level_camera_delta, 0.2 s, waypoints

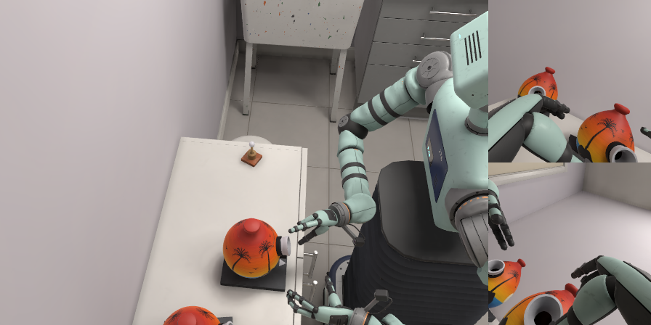R 131 1048 599, -84 38 -38, -34 -92 -18, 59, tips 12 -10 103, 13 87 104, 5 37 63. L 149 1040 459, -41 26 87, 91 11 40, 81, tips 13 10 103, 18 -89 104, 3 -89 105. Base. Camera 1188, 0 78 62, 100 0 0

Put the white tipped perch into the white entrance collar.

R506488522497502498484t500510497i500484489m501500501 L500500500 B500500500
